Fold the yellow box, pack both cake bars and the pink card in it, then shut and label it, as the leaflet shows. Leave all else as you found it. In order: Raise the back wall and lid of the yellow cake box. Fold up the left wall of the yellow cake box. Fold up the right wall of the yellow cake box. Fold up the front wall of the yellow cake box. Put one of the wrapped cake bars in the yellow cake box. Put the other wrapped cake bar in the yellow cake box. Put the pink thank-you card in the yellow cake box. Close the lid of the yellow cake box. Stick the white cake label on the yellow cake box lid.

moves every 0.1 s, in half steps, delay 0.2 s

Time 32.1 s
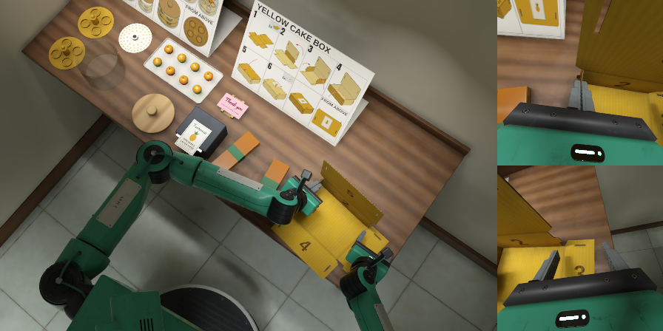C572 R571909324542569559577507436080e574852205 L529903367550571550570501429001e414861370

hold
hold
hold
R496510503
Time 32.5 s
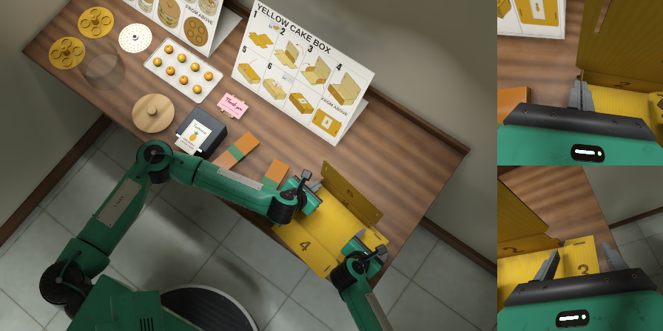C572 R571910324548571553570506429080e574853209 L529903367550571550570501429001e414861370

R495522505
R493526505
R493524505500502500500
R489514508
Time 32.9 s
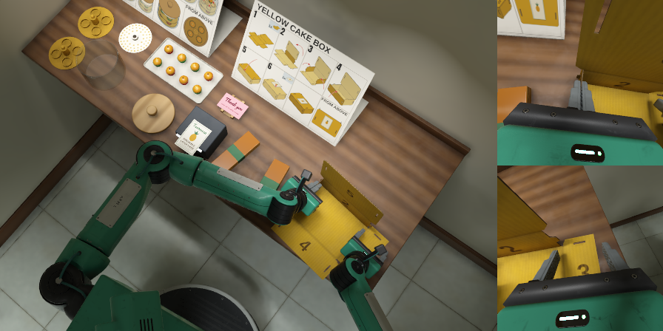C572 R570913325547571553570506429080e574854210 L529903367550571550570501429001e414861370

R488504512
R482504515
R482504515
hold
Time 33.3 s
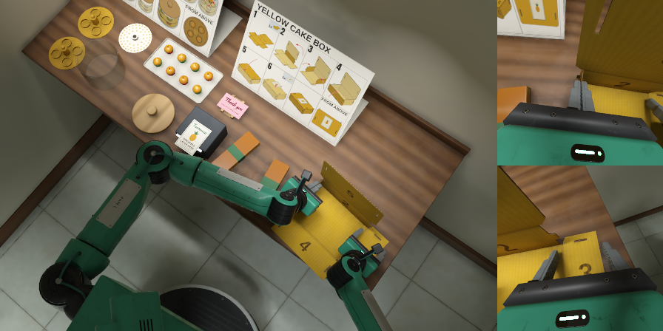C572 R569915326549570551569504428081e575855214 L530903366550571550570501429001e414861370

hold
R493498505
R492492503
R492486503
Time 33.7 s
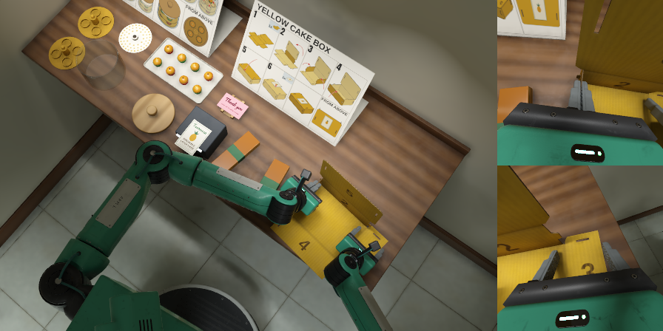C572 R568915327550571551569504428081e575855215 L529903367550571550570501429001e414861371

R492480503
R491474505
R489470508e503486504
R485466510
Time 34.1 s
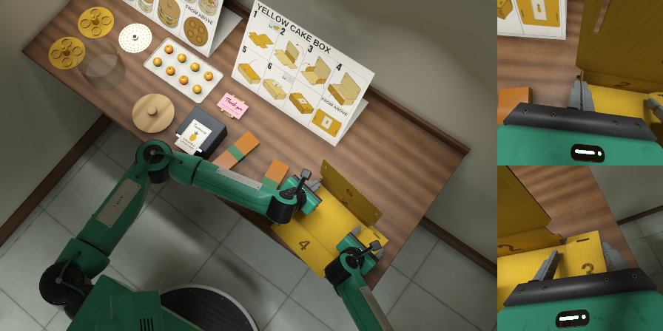C572 R568912327549571551569505428081e575855214 L529903367550571550570501429001e414861371

R482464513
R478464517
R475466520
R473472524
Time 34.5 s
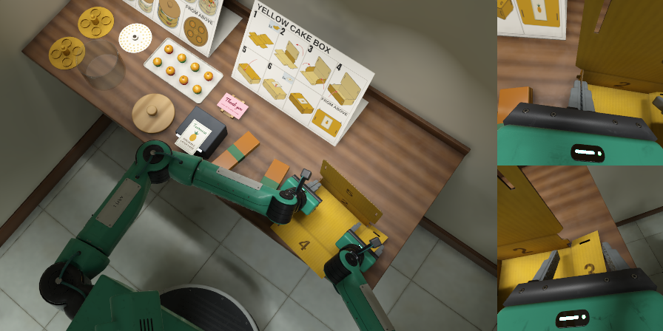C572 R566905329549571551569504428081e575852216 L529903367550571550570501429001e414861371

R473478524
R480486517500498498500
R487494510497498496485
R489502508495500495500
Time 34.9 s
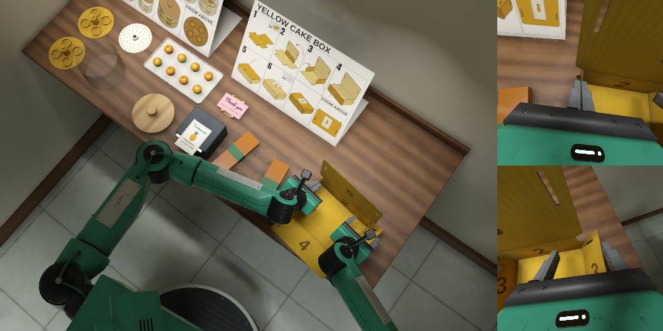C572 R562901334549571551570504428080e575851222 L529903367550571550570501429001e414861370

R491508505495500495478
R489508508
R485506510
R484502512
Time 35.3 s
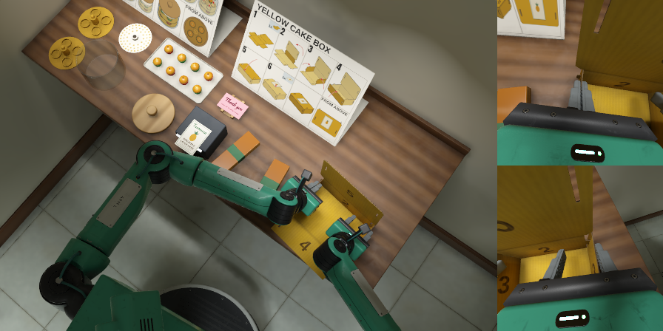C572 R560902335551571549570500428050e575852227 L529903367550571550570501429001e414861370

R484500512e499498522
R487498508
R492498503
R503496493
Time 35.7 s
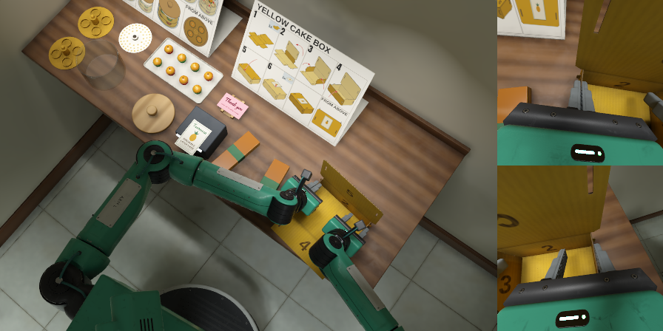C572 R558903337551570549570499428051e575852230 L529903367550571550570501429001e414861371

R512490484
R517464479500490500500
R514440482498480500503
R495442480496472499500
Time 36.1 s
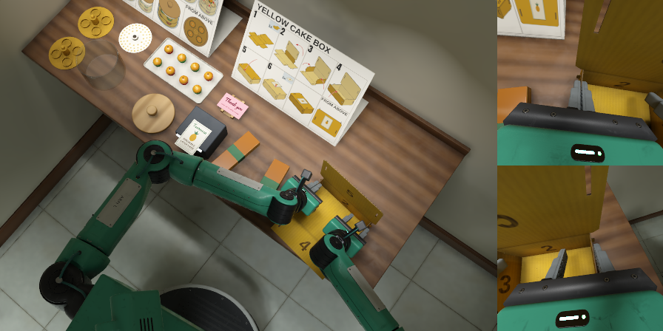C572 R560900335549571551572499431050e576851225 L530903367550571550570501429001e414861370

R477458479496466499500
R463478479496464499500
R454492478494464499506 L498498500
R448498479494464499500e498492474 L500498502
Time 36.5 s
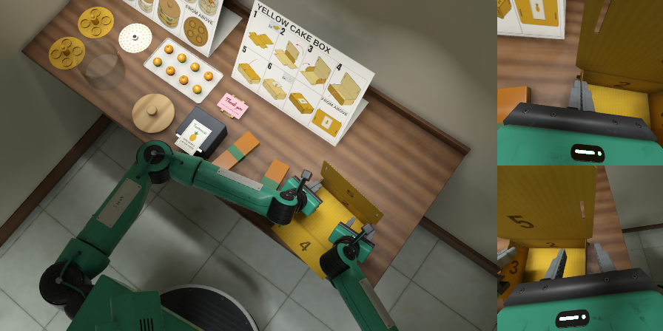C572 R557891331537572558586497450053e575847214 L529903367550571550570501429001e414861370

R448498479494464499503e498492474 L503498504
R448498477496464499500e498496474 L503498506
R448498475496464499503e498500474 L505498507
R450498477494464499500e499500478 L507498507
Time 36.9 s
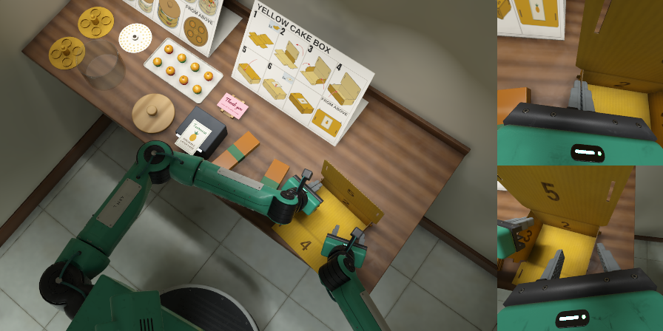C572 R548891327523575562596494472062e574846207 L530903367550571550570501429001e415861370

R450500477494464499503e497496482 L505498507e506500497
R450502477494464499500 L503498506
R451502481494464499503 L501498504
R458508488494464499500 L500498502
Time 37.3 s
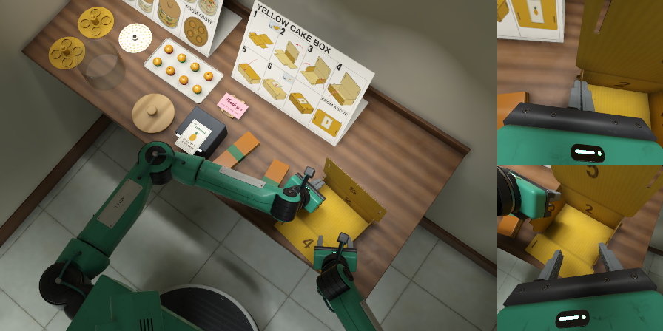C572 R537891322507577563600492499068e573845203 L532903369550571550570501429001e415860370

R463518495496464499503
R468528505496464499500
R473534510494464499500
R476536516494464499500
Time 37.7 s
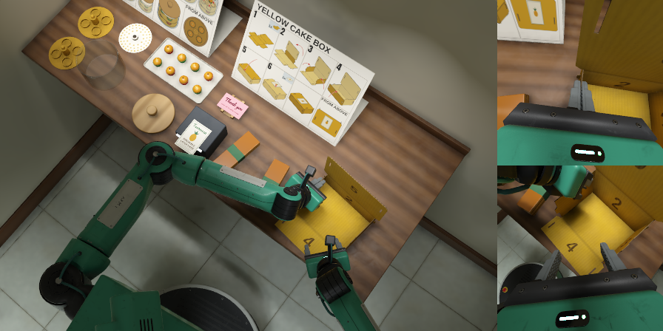C572 R528895320491580560596491526074e574846204 L532903370550571550570501429001e416860370

R478538515494464499504
R478538515494464499500
R478536513496464499500e504504544
R479534511496468499500
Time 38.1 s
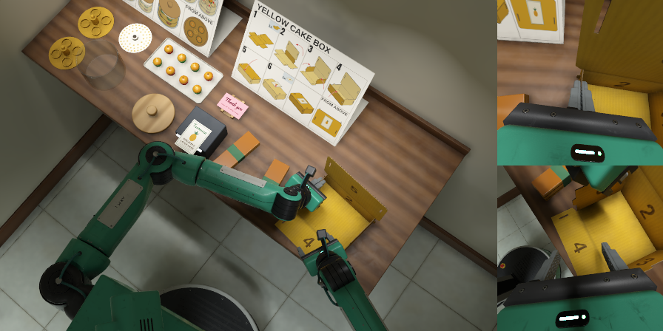C572 R523904324475583549583493555078e575848212 L532903370550571550570501429001e416860370

R485526510496476499500
R491514505498486498500
R496502501500496500503
R498496498500500500500
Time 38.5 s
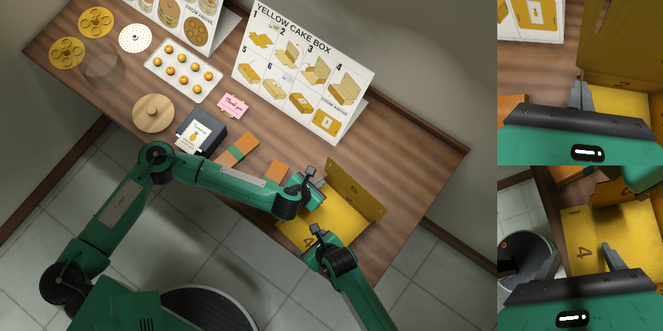C572 R521910326467585542572494569078e575849219 L532903370550571550570501429001e416860370

hold
R496498501
hold
hold
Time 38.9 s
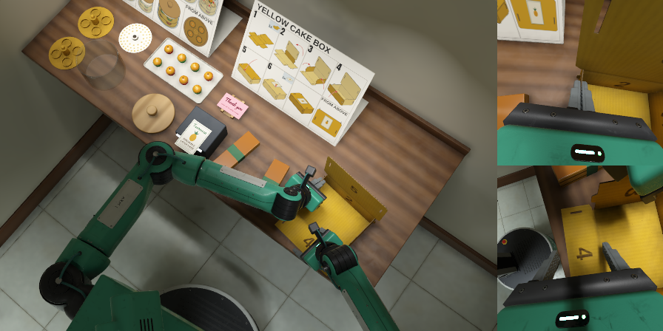C572 R520910326467585541571494570081e575849219 L532903370550571550570501429001e416860370

hold
R500510500
R502522500
R504526499500498500500
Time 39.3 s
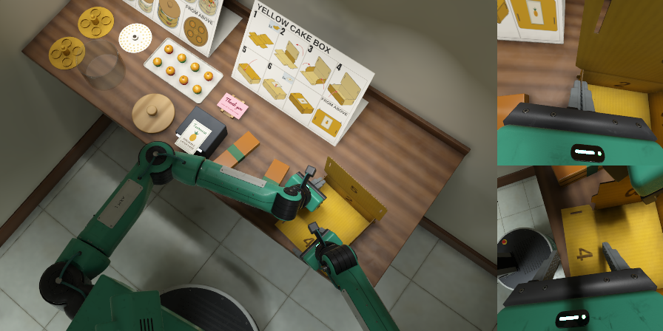C572 R521912326467585541572494570081e575849219 L532903370550571550570501429001e416860370

R504524501
R507514507
R510502511
R510500513
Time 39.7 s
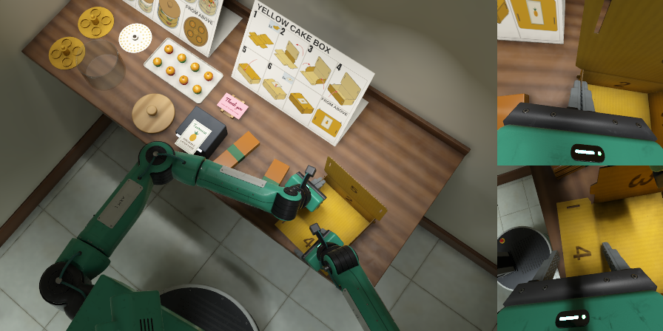C572 R522916327466585541571495571081e575851220 L532903370550571550570501429001e416860370

R507500509
R505500507502502498497
R503498506
R503494504
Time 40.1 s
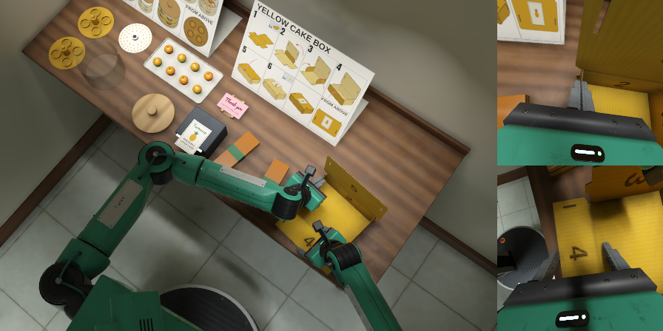C572 R523916328465585540571496571082e575851221 L532903370550570551571501429001e416860370

R500488502
R498482502
R498478502
R501474504
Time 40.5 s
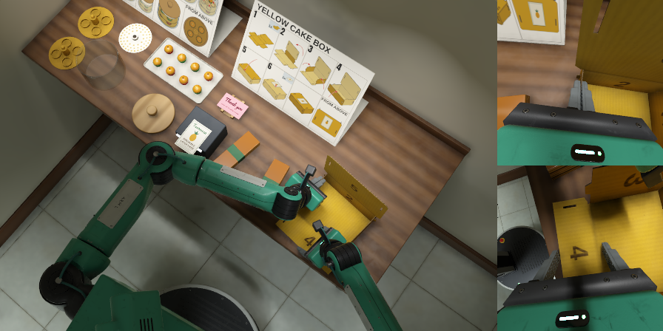C572 R523914328466585540571495570080e575851220 L532903370550570551571501429001e416860370

R503470506502500500500
R505466509
R510464513e501486506
R514462516e501484508
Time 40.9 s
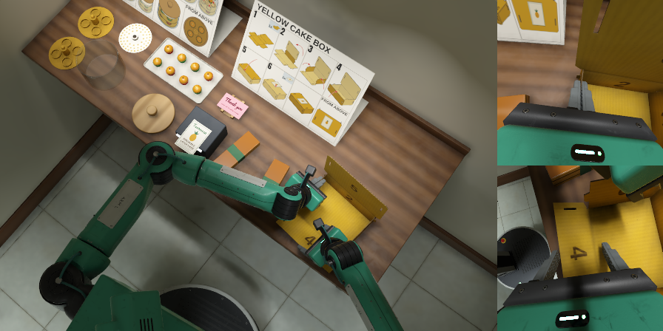C572 R524910329466585540571495571080e576849220 L532903370550570551571501429001e416860370

R517466520
R520470523
R520474523
R514484516500502500500
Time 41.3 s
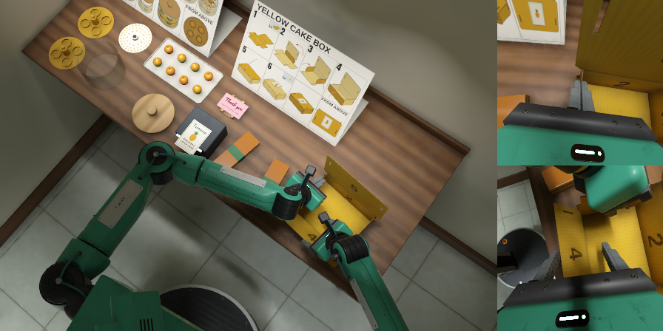C572 R528903332465585540571495571080e576847222 L532903370550570551571501429001e416860369

R505496507498500502481
R503504504497500505500 L497498494
R501508504497502505467
R505510507
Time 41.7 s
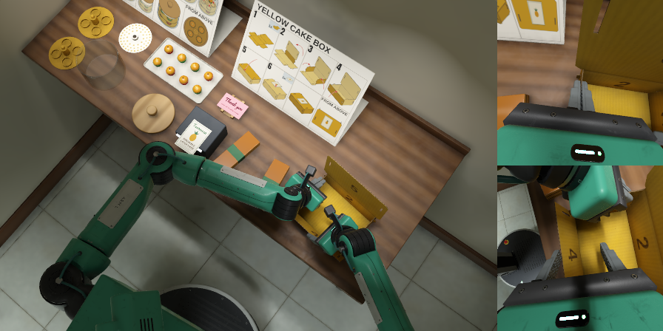C572 R530902335463585538571499571050e576847224 L532903370550571550571501429001e416860369

R510506511
R514502516
R517500518
R510498513
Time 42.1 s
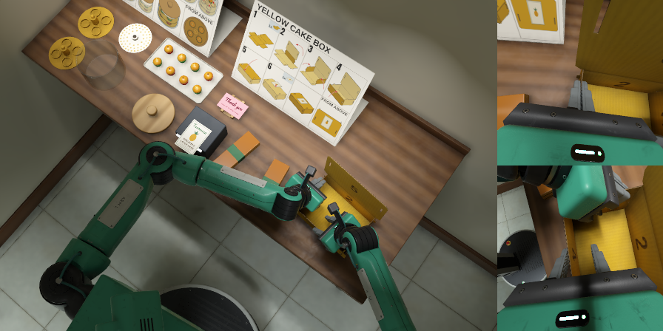C572 R532903337463585538571500570041e576847226 L532903370550571550571501429001e416860369

R505498505500500498500
R491498493
R479494481
R474486475
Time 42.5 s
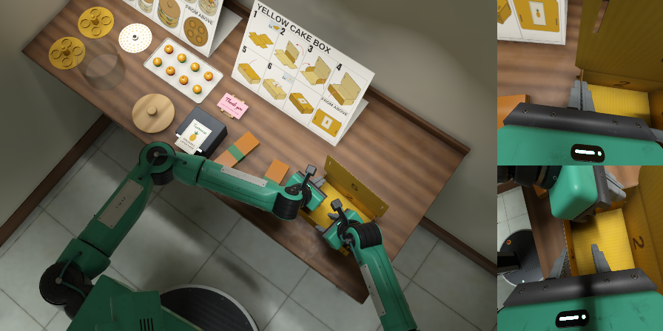C572 R532903337462585537571500571040e576848226 L532903370549571551571501429001e416860369

R474478477
R484482486
hold
hold
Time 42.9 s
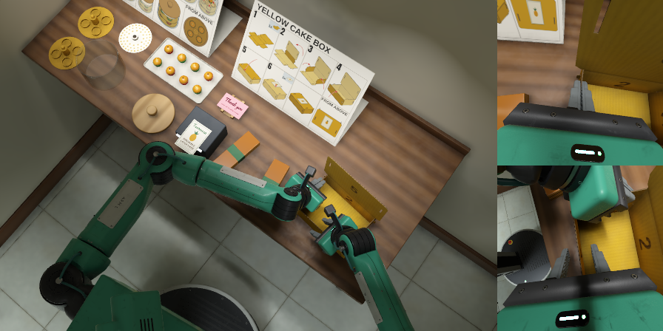C572 R529900333463585538571500570040e576847223 L532903370550571550570501429001e416860370

R496500499
L498498498500500500529
hold
hold
hold
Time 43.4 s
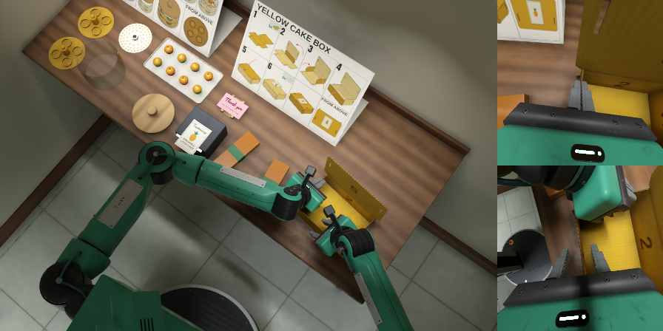C572 R528900333463585538571500571040e576847223 L532903370550571550570501429020e416860370

L496492501
L496466499496500503500
R498492498500502500500 L492438499493502507503
R495468497500506500500 L477422507491502509500
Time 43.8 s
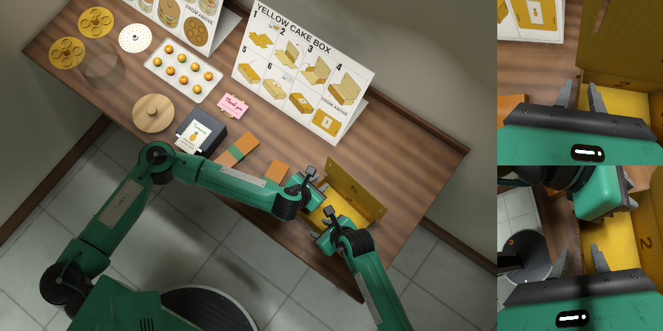C572 R528900333463585538571500571040e576847223 L532902370550571550570501429030e416859370

R493444497500510500503e499478496 L454422519490502512508
R483438509500518500500e499472508 L432440534488502512500
R471450522500528500505 L416462547488502512506
R464474531500532500500 L409476554488500512500
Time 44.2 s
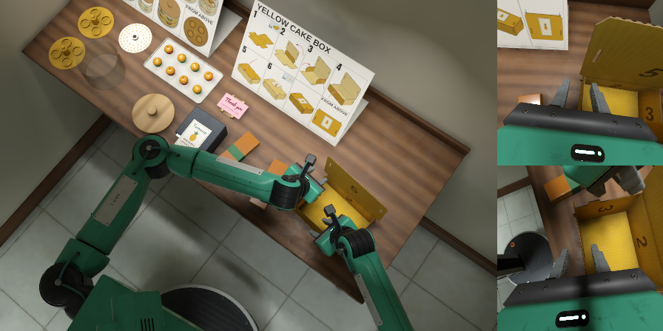C572 R528892333465585540575500566043e576843223 L526886372545578544569501428038e409849374

R464490533502534500505 L410474551488500512505
R464498533502534500500 L408476550488502514500
R464500533500534500505 L408476550490502512506
R465500535500536500500 L409478552490502512500
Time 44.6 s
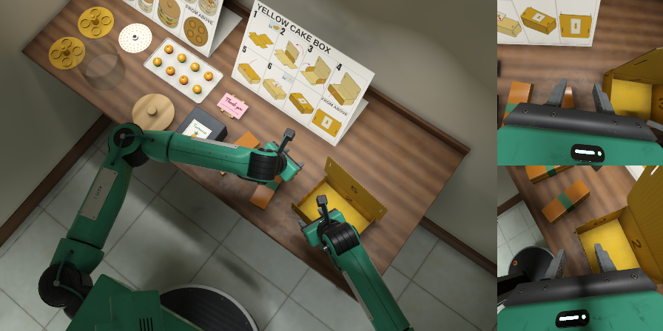C572 R521888340476584548589499546053e575840231 L507881384538585536568500427049e393847380

R465500535500536500505 L409476552488500512506
R464502533500534500500e485482567 L408476550488500512500
R464500533500534500504e482484571 L406476550490502512505
R464498533500536500500 L407476552490502512500
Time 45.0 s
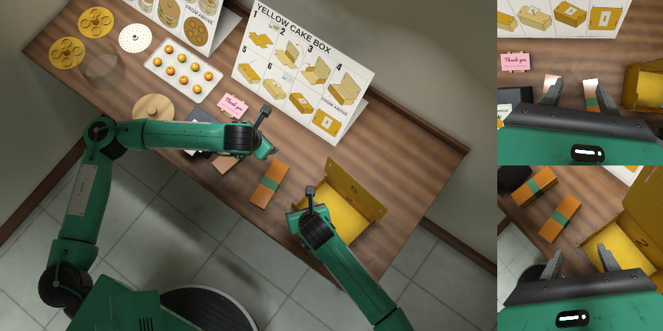C572 R514888348489584553598500521063e573837245 L487876395530591528568500426061e377845383

R464502531500536500505 L410476549490500512504
R464506531500534498500 L421478544490500512500
R466510533502534498505 L436482536491502509500
R466518533502536500500 L462488520
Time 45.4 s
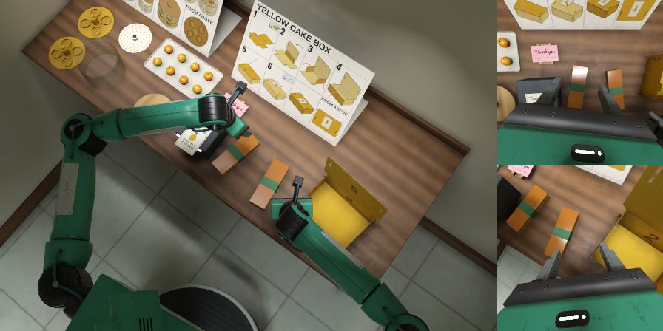C572 R505889356505584554600500492072e568835261 L466871407522596519567500425070e365842384

R464524533500534500504
R466530533500534500500e455508577
R468532531500534500504
R470528527502530500500
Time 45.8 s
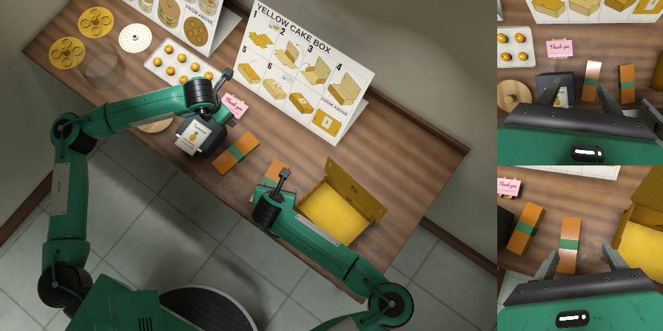C572 R498895364519584551594500466081e559837278 L461870410520596517566499425070e362842384

R475522520502524500500
R485512510500512500500
R496504503500504500500
hold
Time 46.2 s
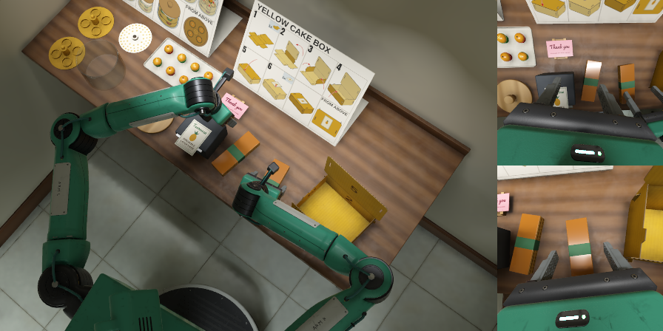C572 R493900369527584547587500450085e552839288 L461870410520596517566500425070e362842384

hold
hold
hold
hold
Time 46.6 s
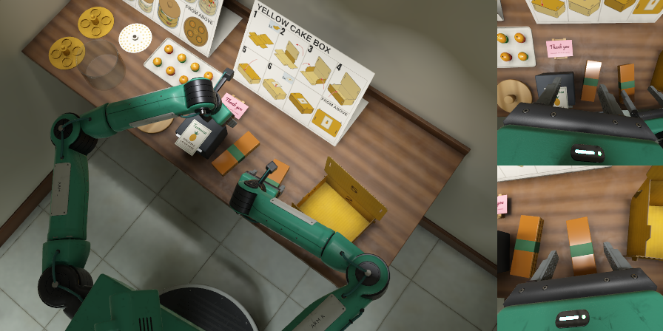C572 R493900370528584547586500449085e551840289 L461870410520596517566500425070e362842384

R501498496 L501500496
hold
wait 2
R506514513
R512532525
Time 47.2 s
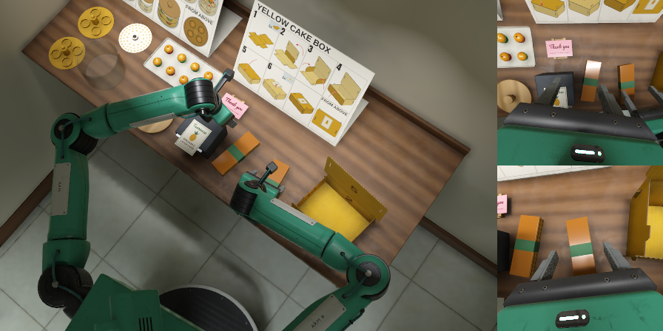C572 R493900369527584547586500449085e552840288 L461870410520596517566500425070e362842384

R511546523 L500498500
R508550515500500500500
R505546507e495522507
R502540500
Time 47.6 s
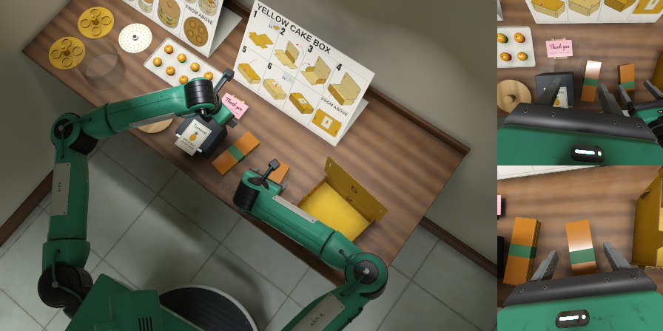C572 R495909374528584547586500449085e551845290 L461870410520596517566500425070e362842384

R500520498
R499506496
hold
R500498498
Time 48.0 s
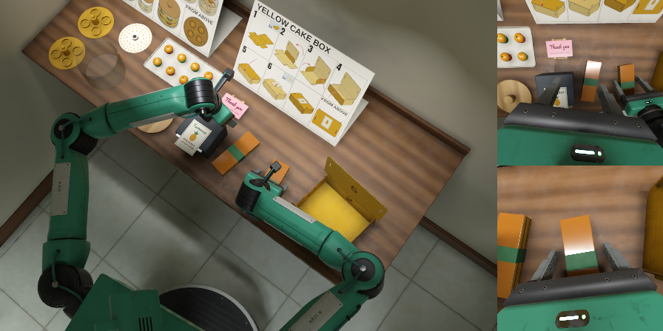C572 R496915375528584547586500449085e550848290 L461870410520596517566500425070e362842384

R500498498500500500465
hold
R500498498
hold
